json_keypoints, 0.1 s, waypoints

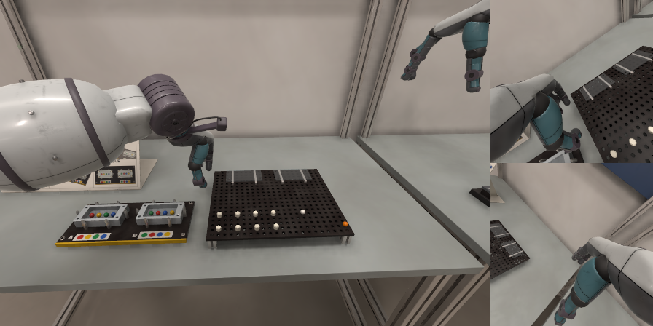R 602 -676 1137, 0 0 -100, 100 0 0, 119, tips 21 -14 152, 30 130 154, 6 130 155. L 773 -140 899, -4 -3 -100, -90 43 2, 39, tips 22 -17 145, 22 -99 147, 9 -54 93. Base. Head -23 31. Camera 262 -36 1245, 79 -34 -52, -39 -92 0
{"right": {"points": [602.5, -675.5, 1257.2, 532.9, -676.0, 1137.3, 671.9, -676.1, 1137.2], "thumb": [21.3, -13.6, 151.9], "index": [29.9, 129.6, 153.6], "middle": [5.8, 130.3, 154.5]}, "left": {"points": [778.3, -135.7, 1018.4, 746.6, -127.0, 899.2, 800.2, -152.5, 897.9], "thumb": [22.1, -17.0, 145.4], "index": [22.1, -99.3, 146.7], "middle": [8.6, -54.2, 92.5]}, "base": [0.0, 0.0, 0.000], "head": [-0.405, 0.543]}

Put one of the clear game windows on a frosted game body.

{"right": {"points": [602.3, -676.6, 1257.7, 532.8, -676.6, 1137.7, 671.8, -676.7, 1137.7], "thumb": [21.2, -13.5, 151.9]}, "left": {"points": [793.9, -188.2, 1018.3, 762.3, -183.7, 899.0, 816.1, -207.0, 898.3], "thumb": [22.2, -16.9, 145.4], "index": [22.1, -99.4, 146.7], "middle": [8.6, -54.2, 92.6]}, "base": [-0.3, 0.0, -0.001], "head": [-0.401, 0.556]}
